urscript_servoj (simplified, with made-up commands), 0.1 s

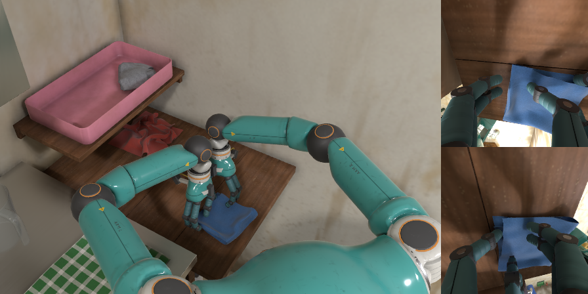R joints 106 22 -92 53 -67 83 7, 529 3 842, -25 2 -97, -72 -67 17, 40, tips 0 -29 146, 12 28 146, -12 28 147. L joints 92 43 -73 91 -89 91 21, 466 83 849, -17 3 -99, 67 -73 -13, 40, tips 0 29 146, 12 -28 147, -12 -28 147. Torso joints 443. Base. Camera -289 255 1848, 70 -21 -68, -27 -96 2
right: servoj([1.8548, 0.3925, -1.6047, 0.9249, -1.1731, 1.4556, 0.1178])
right: rq_move(174)
right: set_thumb([0.000, -0.029, 0.146])
right: set_index([0.012, 0.028, 0.146])
right: set_middle([-0.012, 0.028, 0.147])
left: servoj([1.6066, 0.7449, -1.2698, 1.5880, -1.5541, 1.5811, 0.3613])
left: rq_move(174)
left: set_thumb([0.000, 0.029, 0.146])
left: set_index([0.012, -0.028, 0.147])
left: set_middle([-0.012, -0.028, 0.147])
set_torso([0.443])
set_base([0.000, 0.000, 0.0000])

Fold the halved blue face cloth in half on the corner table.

right: servoj([1.8538, 0.3894, -1.6059, 0.9199, -1.1726, 1.4589, 0.1163])
right: rq_move(172)
left: servoj([1.6044, 0.7529, -1.2688, 1.5971, -1.5540, 1.5807, 0.3628])
left: set_thumb([0.000, 0.029, 0.145])
